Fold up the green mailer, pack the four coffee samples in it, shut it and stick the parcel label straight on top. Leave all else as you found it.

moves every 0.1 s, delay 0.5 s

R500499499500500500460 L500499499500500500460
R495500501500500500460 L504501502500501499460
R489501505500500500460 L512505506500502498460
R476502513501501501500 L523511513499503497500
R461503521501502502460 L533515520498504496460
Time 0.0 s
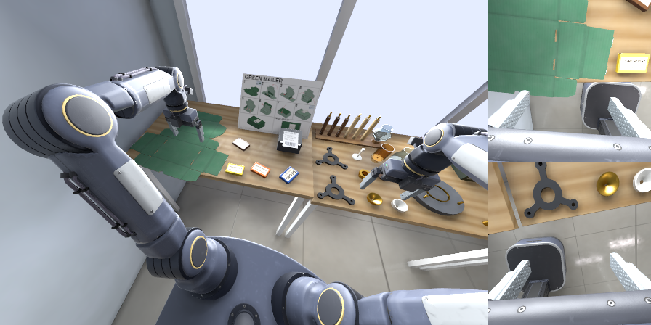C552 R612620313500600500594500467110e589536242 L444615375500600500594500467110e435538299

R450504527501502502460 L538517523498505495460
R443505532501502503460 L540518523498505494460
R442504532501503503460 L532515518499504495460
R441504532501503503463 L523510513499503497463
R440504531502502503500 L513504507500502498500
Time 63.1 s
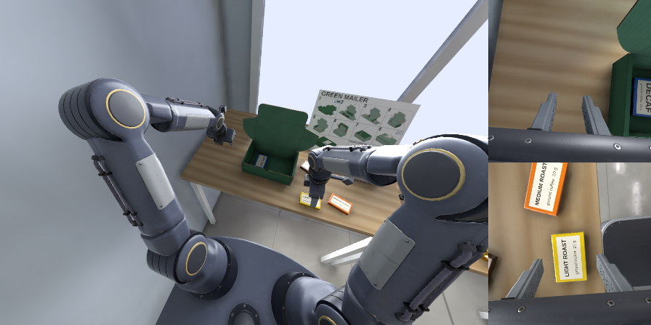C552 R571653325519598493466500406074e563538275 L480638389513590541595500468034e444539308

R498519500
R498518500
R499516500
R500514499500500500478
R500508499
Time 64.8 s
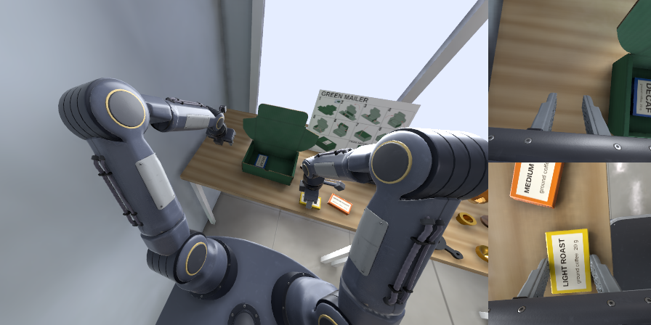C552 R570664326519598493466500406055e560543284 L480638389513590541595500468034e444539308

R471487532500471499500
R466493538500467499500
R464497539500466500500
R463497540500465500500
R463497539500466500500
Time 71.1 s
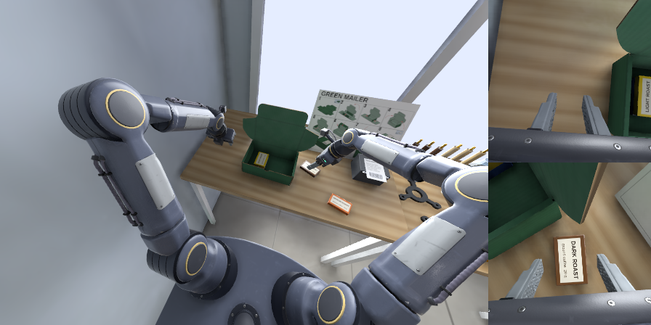C552 R582652368474593527573500569075e607566281 L480638389513590541595500468034e444539308

R500508499
hold
hold
hold
hold
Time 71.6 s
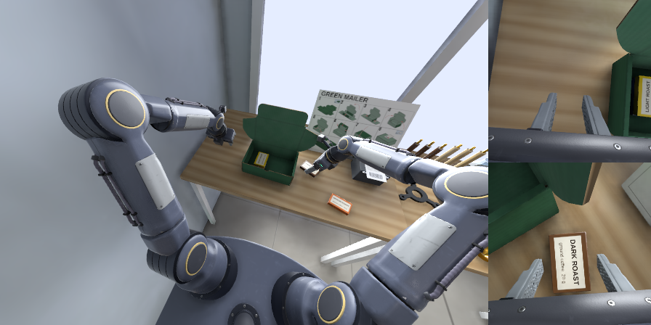C552 R582661369474593528573500568075e608570284 L480638389513590541595500468034e444539308

hold
hold
R500485499
R499469499
R497453497
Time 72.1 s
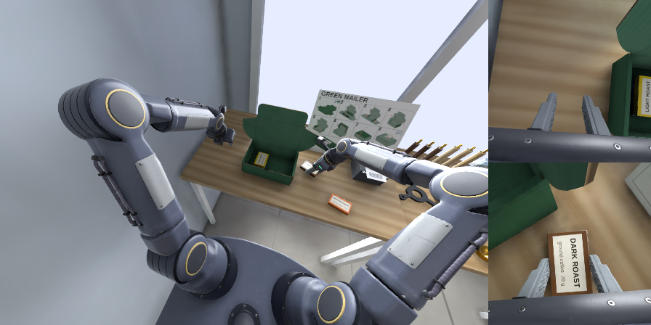C552 R582664368474593527573500568055e609571285 L480638389513590541595500468034e444539308

R492445493500503500500
R482454484500514500500
R472472477500526500500
R463484478500534500500
R456490485500537500500
R454495500500537500500
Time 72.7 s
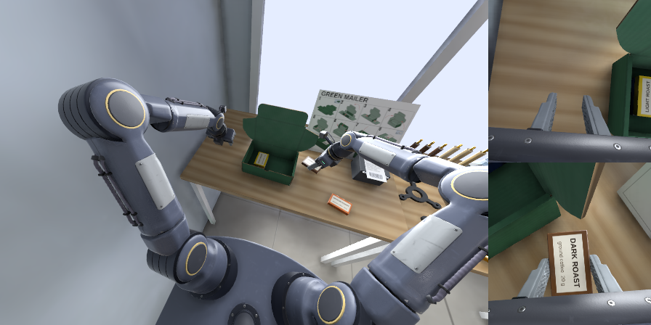C552 R582652368474593527573500568055e607565281 L480638389513590541595500468034e444539308

R455498513500538500500
R455501522500538500500e444500532
R458506524500535500500
R471523518500523501500
R483540510501511501500
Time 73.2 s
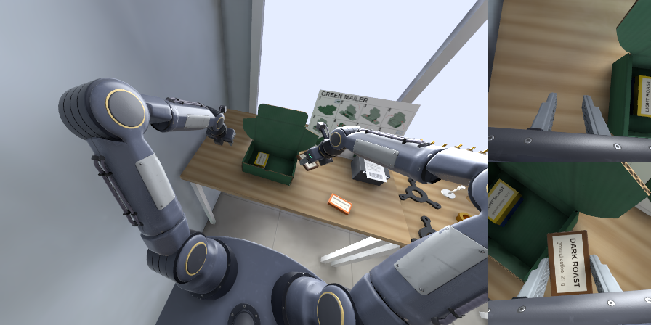C552 R566638360490593536596500528055e590545272 L480638389513590541595500468034e444539308

R495546503501504500500
R499542499
R500532498
R500523498500500501519
R500511499
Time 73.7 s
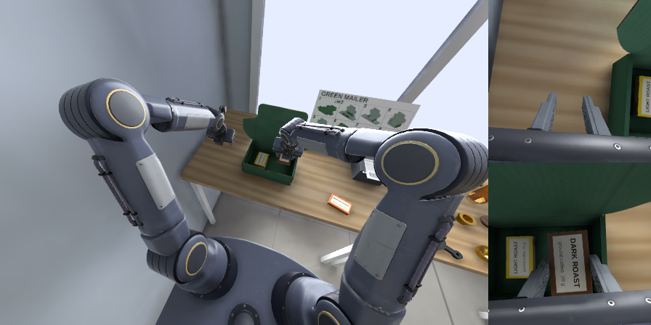C552 R546640369512593535595499470055e563546287 L480638389513590541595500468034e444539308

hold
R501500499
hold
hold
R500499499
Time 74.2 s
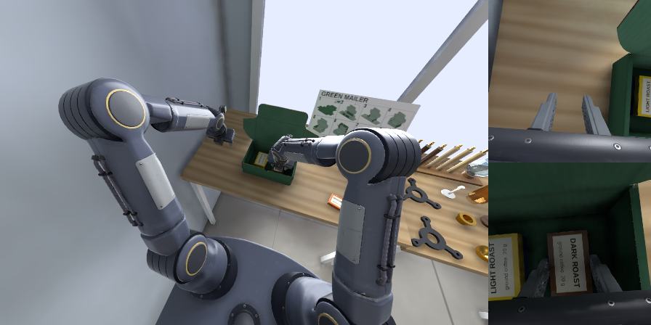C552 R544661370514593535593500464055e556554296 L480638389513590541595500468034e444539308

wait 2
R500471499
R502445498500499500500
R510439491500494500500
R521454482498487499500
R535476472497479499500
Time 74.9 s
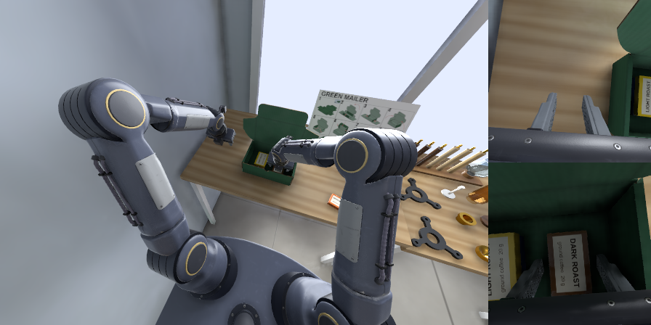C552 R544663370513593535593500464074e556554297 L480638389513590541595500468034e444539308

R547493462496472499500
R552502457495469499500
R551503457495468499500
R550504458495468498500
R552504457495468498500
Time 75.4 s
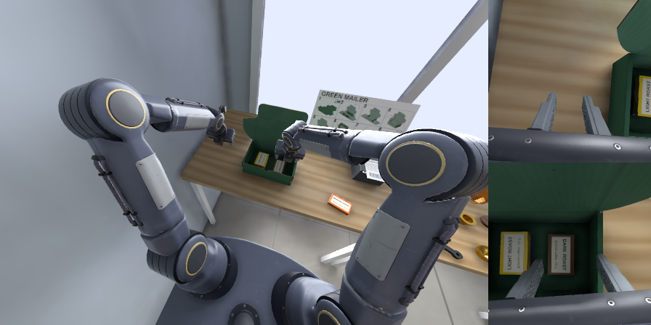C552 R549640366510593535597499477074e566545285 L480638389513590541595500468034e444539308

R553504456495468499500
R551505457496468499500
R549511459496469498500
R544517464496472498500
R527524477497483499500
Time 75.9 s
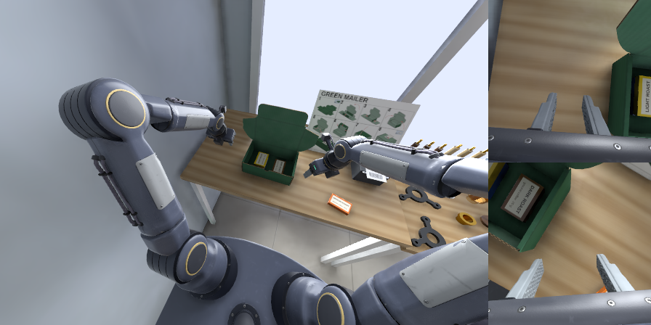C552 R576641343493596528594497533074e590542264 L480638389513590541595500468034e444539308

R511525490e514513505
R503517497
hold
hold
R499499499500499500500
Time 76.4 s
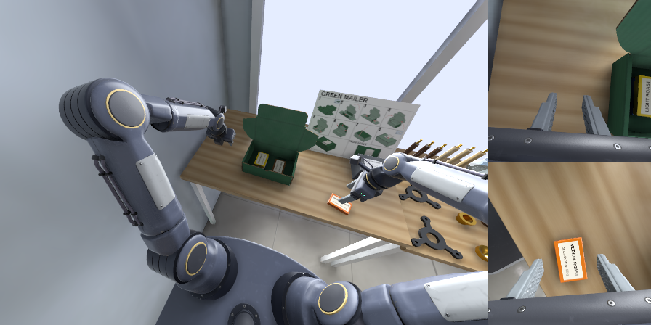C552 R601647323484598514565500576074e602545250 L480638389513590541595500468034e444539308

hold
hold
R500507500
R500515500
R499519499
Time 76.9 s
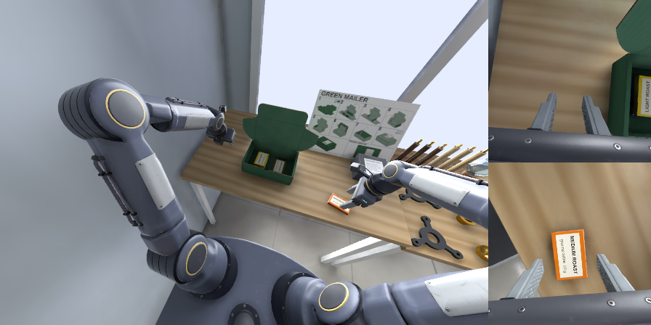C552 R602652322484598513563500578074e606548251 L480638389513590541595500468034e444539308

R499519499
R500516499
R499513499500499500478
R499508499
hold
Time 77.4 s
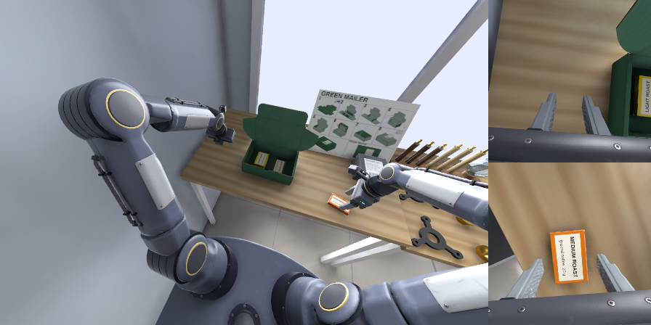C552 R602656322483598513562500578074e607550253 L480638389513590541595500468034e444539308

R500499499
hold
hold
hold
hold
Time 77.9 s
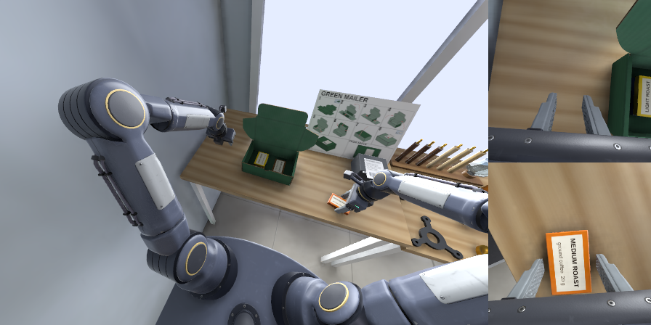C552 R602664322483598513562500579072e610553257 L480638389513590541595500468034e444539308

R500486499
R499471500
R497454502
R491447506500502500500
R477458518500513500500
R462476530500525500500
R454488538500531500500
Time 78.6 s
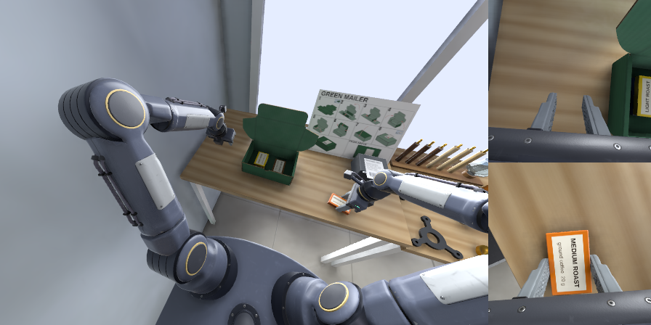C552 R602662322483598513562500579055e609552256 L480638389513590541595500468034e443539308

R450494541500531500500
R449496541500531500500
R450496540501531500500
R449496540501532500500
R449497540501532501500
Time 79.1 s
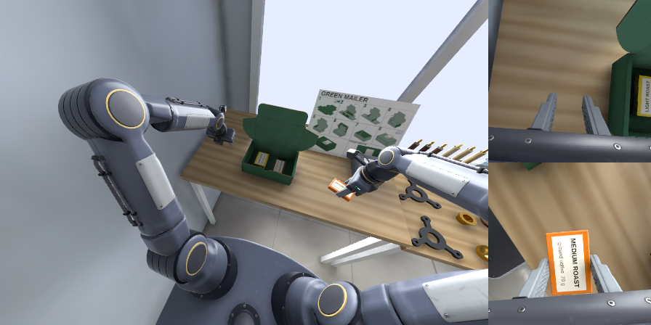C552 R593641329486598516575500566055e600544253 L480638389513590541595500468034e444539308

R448496540501532501500
R452499538500530500500
R462512530500524500500
R472528521501517500500
R487537510501509500500
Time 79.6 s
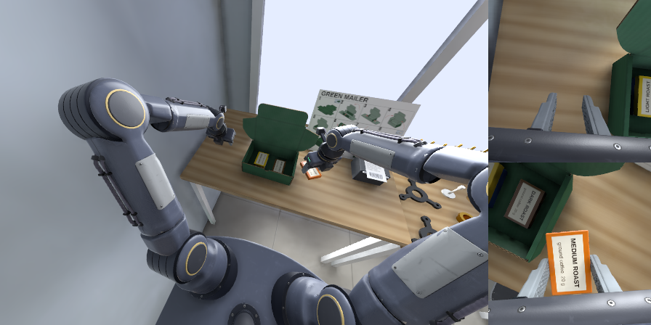C552 R567639352497598520599500515055e587544273 L480638389513590541595500468034e444539308

R496538502e496517518
R501530499
R501523498500500501520
R501511499
hold
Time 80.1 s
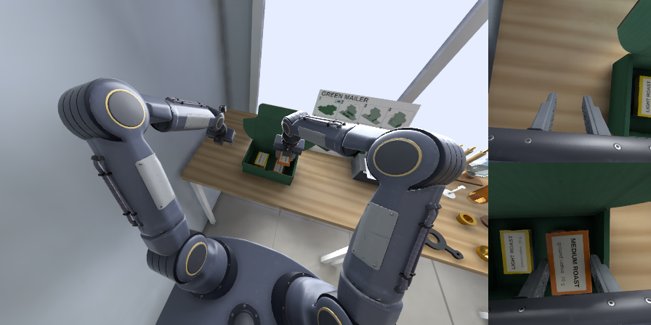C552 R545644370507598519595499468055e566551293 L480638389513590541595500468034e444539308

R500499499
hold
hold
hold
hold
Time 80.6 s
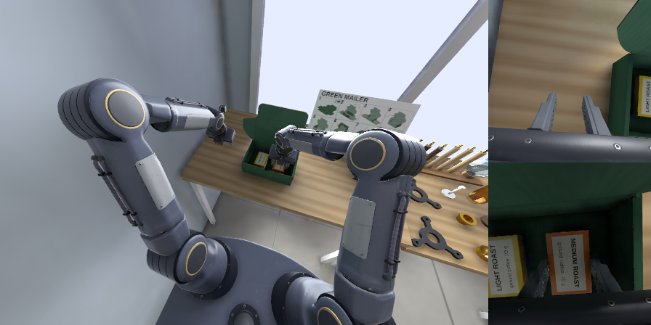C552 R544659371507598519594500465055e565558299 L480638389513590541595500468034e444539308

hold
hold
R501499499
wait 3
R501473498 L511500497501501500500
R502448498501498499476 L524501495503501499500
R504442497501489496500 L539502492505502498500
R506451495500479492500 L548505491506502498500
R508458495500473489500 L548510492506502498500
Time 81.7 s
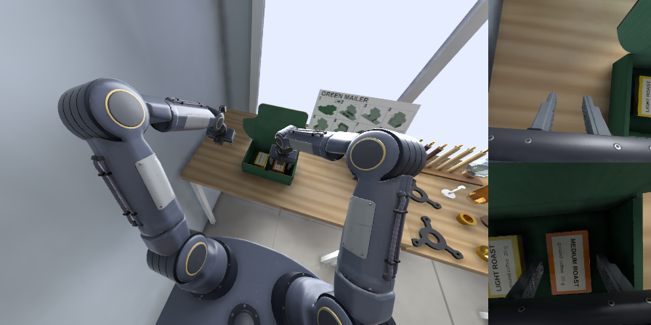C552 R544659371507598519594500465075e565558299 L480638389513590541595500468034e444539308

R509459495501469487500 L544517493505501498500
R508459495501467487500 L527531497503501499500
R508458495500467487500 L511542500
R508459495500467487500 L501541501
R508459495501467487500 L500530500500500500472
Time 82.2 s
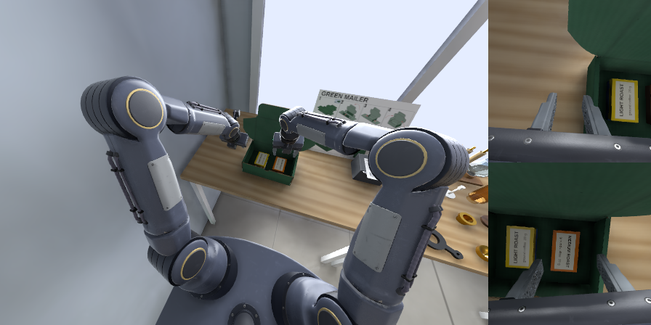C552 R546635369511597522599493485073e567549290 L497640386517587547594500466034e452539309

R508459494501467487500 L500516499
R508458495500467486500 L499507499
R508461499500467486500
R508467505501469488500
R510472517501476491500
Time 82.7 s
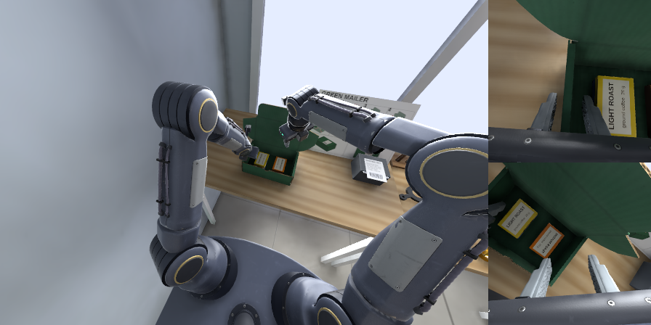C552 R549616367517594531588472538051e571543280 L507656386518585549593500464034e474544315

R511478527500485494500 L502499499
R510488530500493497500 L508499497501499500500
R507496525 L516499493501499500497
R504499513 L523499490500499500500
R501499504 L525499489500499500500
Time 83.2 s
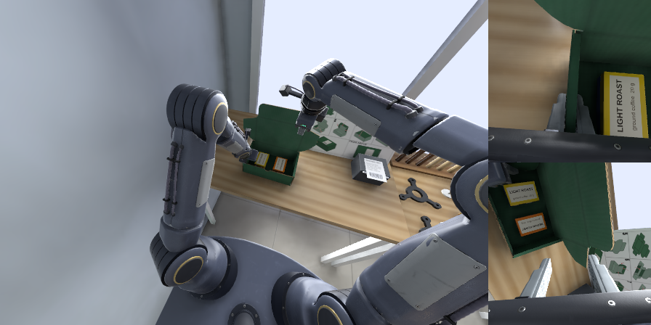C552 R554595367517589542543455578051e576539271 L507661386518585549593500464009e478546317

L523499490500499500500
L519499492500499500500
R500499499 L511499495
hold
hold
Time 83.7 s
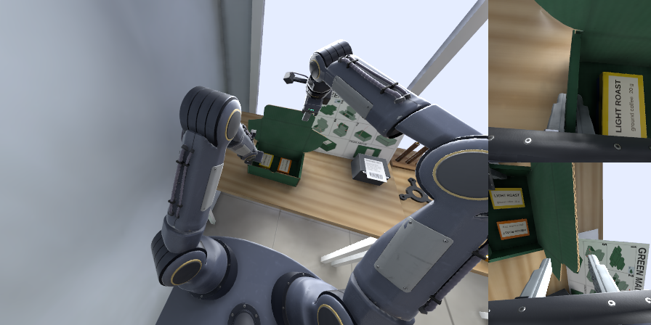C552 R558589380515588544529453583051e575544280 L512661384518585550594500466009e485546314

hold
hold
hold
R499499499
hold
hold
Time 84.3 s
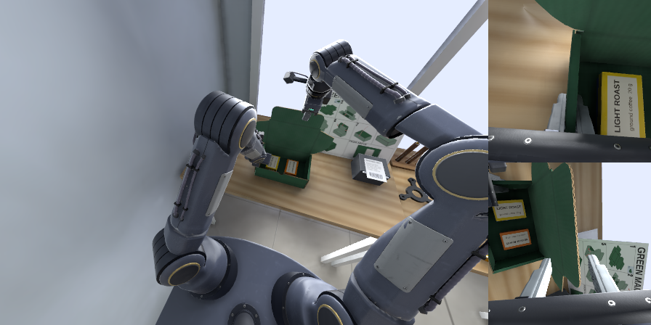C552 R558589380515588545529453583051e575544280 L520661381517585550594500467009e491547310

hold
R503511508 L500502499
R507523516 L500504499
R507527517 L500505499
R505522512500499500460
R502512506502499499460
R500504501504500499460
R499499497506500498500
R499497494507500498462
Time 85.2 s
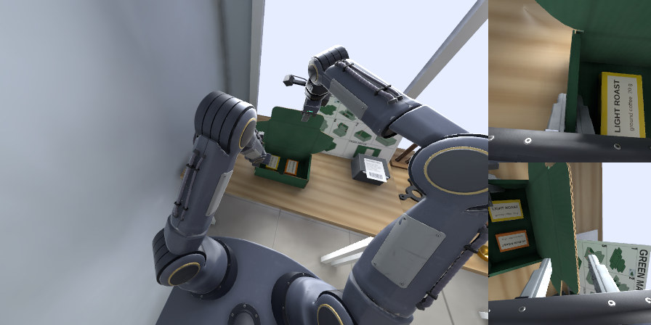C552 R559592383515588545529453583051e575546283 L520661381517585550594500467009e492547311

R497497491508500497500e504490484
R496499489511500496500
R496502487514500495500
R496505486517500494500
R497505489519501493500
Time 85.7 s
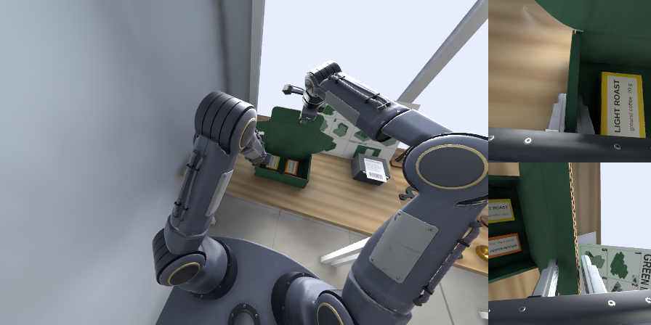C552 R561600387516586548528449582031e576547284 L520661381517585550594500467009e492547311

R498503491520501493500 L499505499
R498504493520500493500
R499504495520500493500
R499504497519500493500
R499503498518500494528
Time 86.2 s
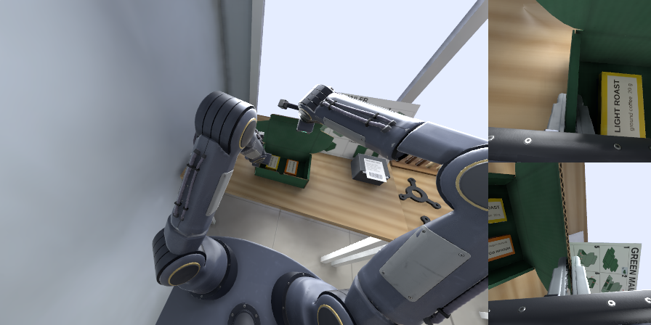C552 R559602381523572565524431568003e576540273 L521661381517585550594500467009e492547311

R499501500511501496500
hold
hold
hold
hold
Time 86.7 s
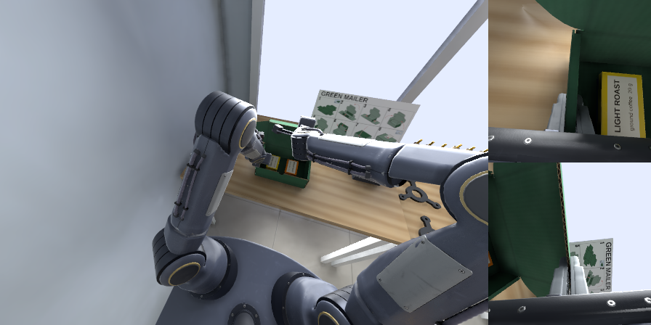C552 R558605377529542586514409540003e570537269 L521661381517585550594500467009e492547311

R499502498500500500525
R498511493501500500500
R496519489502500499500
R497521490
R498519494
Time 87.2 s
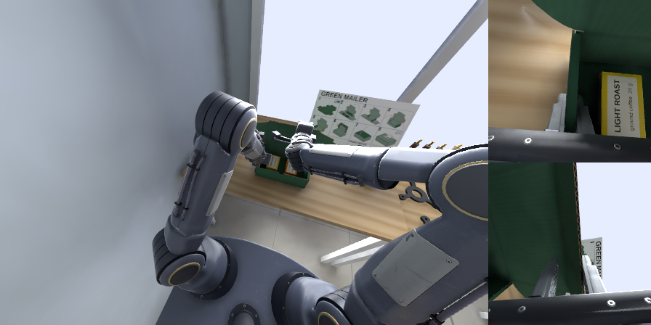C552 R558606377531532589511405530031e569538272 L521661381517585550594500467009e492547311

R499518496
R499519496
R499519498
R500524500
R501525504
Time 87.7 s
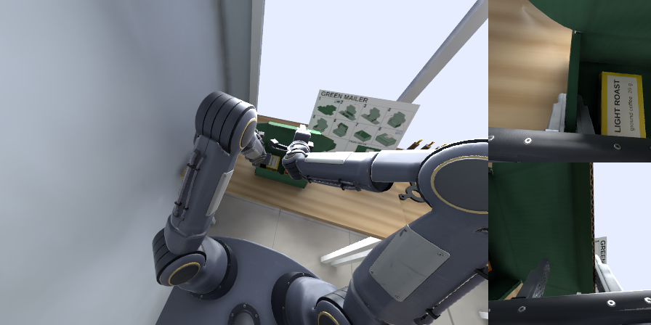C552 R556612374531530590510405529057e568539275 L521661381518585550594500467009e492547311

R502524506
R503519508
R504515509
R504512509
R504509509
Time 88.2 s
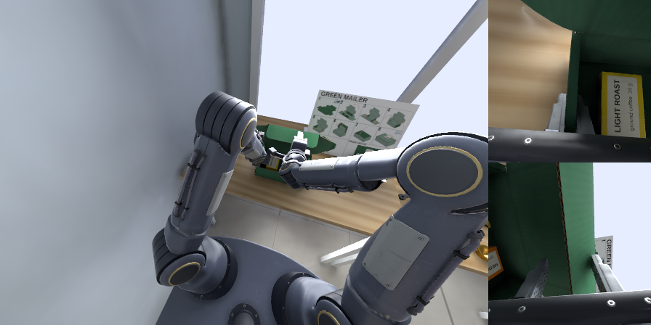C552 R556619373532528591510404526059e567542281 L521661382517585550594500467009e492547312

R503505506
R501501500
R497494490
R493486481
R492476479
